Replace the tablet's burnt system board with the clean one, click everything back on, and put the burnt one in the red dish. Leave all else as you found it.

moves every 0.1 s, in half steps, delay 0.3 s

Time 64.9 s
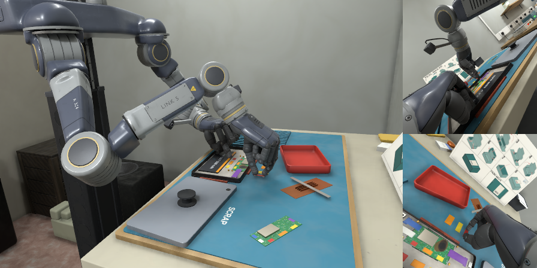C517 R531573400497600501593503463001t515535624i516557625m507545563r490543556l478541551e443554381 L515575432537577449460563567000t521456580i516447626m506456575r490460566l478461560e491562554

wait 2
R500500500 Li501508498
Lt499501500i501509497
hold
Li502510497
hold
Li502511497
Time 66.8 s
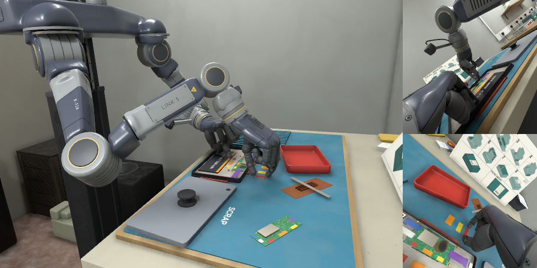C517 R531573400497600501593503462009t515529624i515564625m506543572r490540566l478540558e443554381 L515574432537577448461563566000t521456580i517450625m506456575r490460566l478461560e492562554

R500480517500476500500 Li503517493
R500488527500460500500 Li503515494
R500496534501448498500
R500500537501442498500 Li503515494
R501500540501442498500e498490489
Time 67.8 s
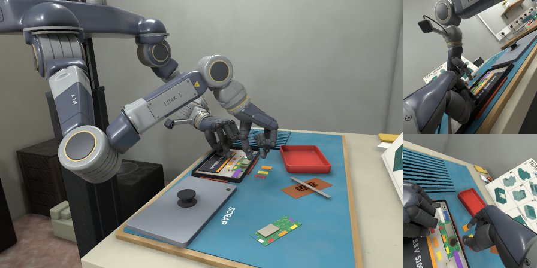C517 R531568414498600500595502530009t515529624i515564625m506543574r490540566l478540559e444550377 L515574432537577448460563566000t521456580i517451625m506456575r490460566l478461560e492562554

R499500539501440498500 Li503519492
R499502539501442498500
R500502534501448498500 Li503519491
R500508524501462498500 Li503518492
R499514514500476500500e512492504 Li503519492
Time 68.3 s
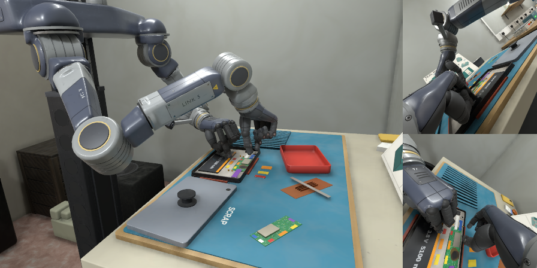C517 R531567426500600500563501578009t515529624i515564625m506543574r490540566l478540559e451547378 L515574432537577448460564566000t521456580i518450625m506456575r490460566l478461560e491562554

R500510507
R500504500500498500500
Li504519491
R500500500
R499502502
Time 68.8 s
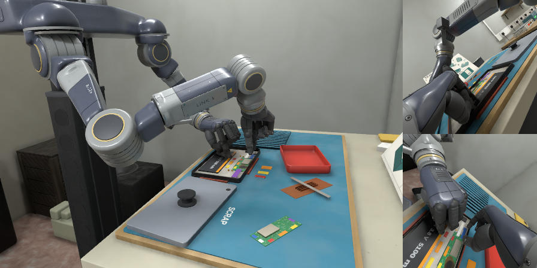C517 R531569431500600500541500591009t515529624i515564625m506543574r490540566l478540559e456544380 L515574432537577448460564566000t521456580i517452625m506456575r490460566l478461560e492562554

R500510503
R500518503
R499520502
R500516500
Li504521490
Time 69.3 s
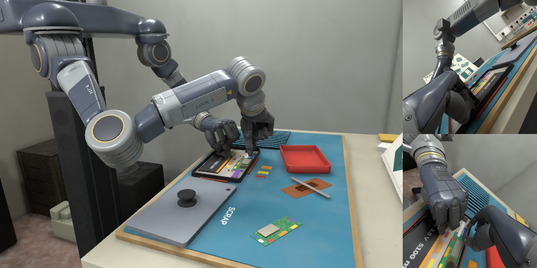C517 R531571431500600500541500591009t515529624i515564625m506543574r490540566l478540559e456544381 L515574432537577448461564566000t521456580i517451625m506456575r490460566l478461560e492562554

hold
Ri500502500
hold
Rt500503500i500498500 Li505522489
Rt500504500
Rt500502500i500499500
Rt500507498i501494498m500500499r500500499l501500500
Rt501513496i502488496m500500497r500500497l501500498 L504532501i505523489
Rt501517495i502484495
Rm500500497r500500497l501500497
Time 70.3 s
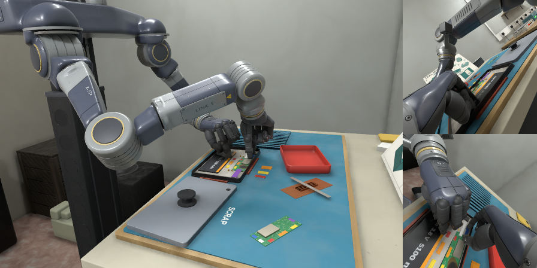C517 R531573431500600500541500591007t515531624i516562625m506544574r490540566l478540559e456545381 L515574432537577448461564566000t521456580i517451625m506456575r490460566l478461560e491562554

Rm500500497r500500497
Rm500500497r500500497l500500498
R501498498m500500497r500500497l500500498
R501490498
R501478498m500500497r500501497l500501498
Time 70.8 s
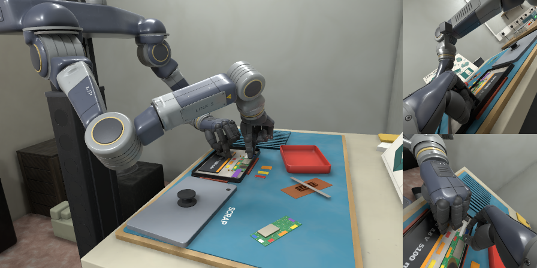C517 R531573431500600500541500591005t515532624i516560625m506544570r490540562l479540556e455545381 L515574432537577448461564566000t521456580i517451625m506456575r490460566l478461560e491562554

R500474500
R499484502m500500497r500501498l500501498
hold
Rm500501498r500501498 Li505521489
hold
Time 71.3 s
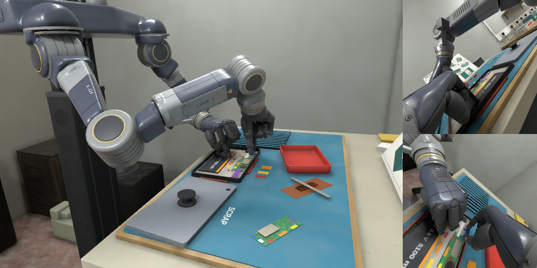C517 R531569431500600500541500591005t515532624i516560625m506544566r490541558l479541553e457544381 L515574432537577448461564566000t521456580i517452625m506456575r490460566l478461560e492562554

R500500497 Li505522489
R502494487i503486495m500500499r499502499l500501499
R505490472 Li505523488
R511494447
R516500423 Li505524488
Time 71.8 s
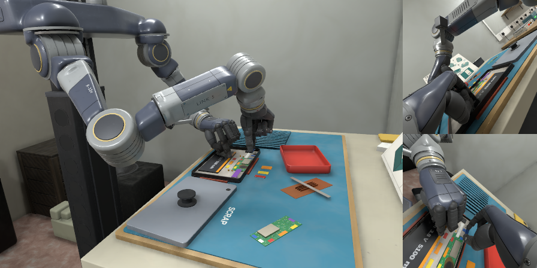C517 R531568431500600500541500591005t515532624i516560625m507545563r490542556l478541552e457544381 L515574432537577448461564566000t521456580i517451625m506456575r490460566l478461560e491562554

R518502410e497478480
R519502405e500472480
R518500410 Li505524487
R517502418t503514495
R512512442
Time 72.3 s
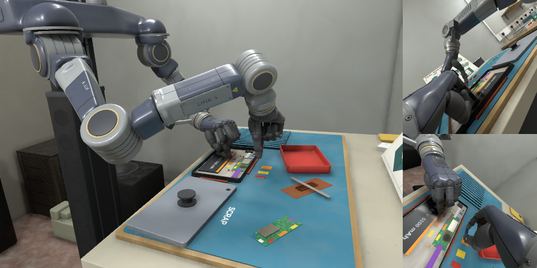C517 R535567415500600500541500591005t514533624i517560625m507545563r490543556l478542551e456540377 L515574432537577448461564566000t521456580i517451625m506456575r490460566l478461560e491562554

R507522466 Li505524487
R503526485 Li505525487
R502524497t502516495i501485494
R502516501
hold
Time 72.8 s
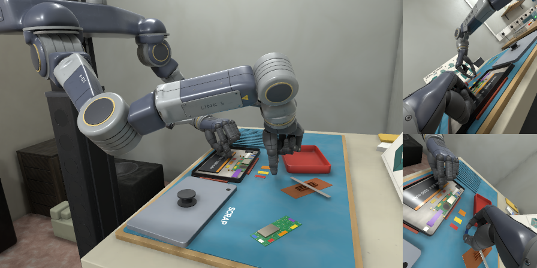C517 R538570396500600500541500591005t514533624i517560625m507545563r490543556l478542551e457535375 L515574432537577448461564566000t521456580i517451625m506456575r490460566l478461560e491562554

hold
R499500502
hold
Rt502510496i501491496m500500502r500499502l500499501
Rt501500499i500502499m500499507r500498506l501498505
Rt501492500i500509500r500499506l501498506 Li505525486
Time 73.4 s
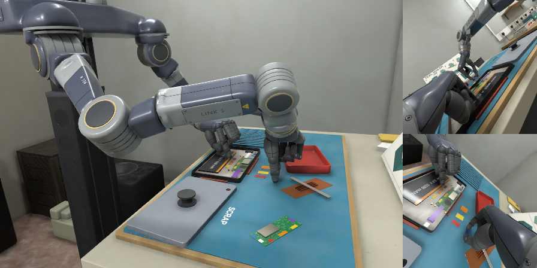C517 R539573395500600500541500591005t514532624i516560625m507545563r490543556l478542551e457536376 L515574432537577448461564566000t521456580i517452625m506456575r490460566l478461560e491562554

Rt500491501i499510501m500499508r500498508
Rr500499505
Ri499502500r500499503l500500502
Rt500499500m500500502r500500501 Li506526486
R500498500l500500502
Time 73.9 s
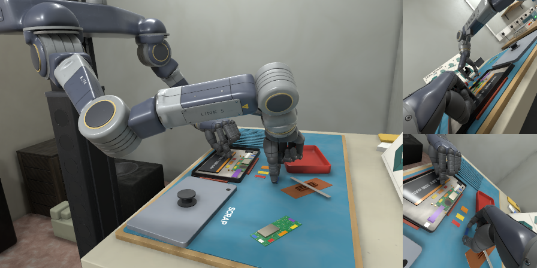C517 R539573395500600500541500591014t515527624i516568625m507543570r490541563l479540556e457536376 L515574432537577448461564566000t521456580i517452625m506456575r490460566l478461560e491562554

R500486500
R500474503
R496474516l501499501
R490480537
R483490562e490514500
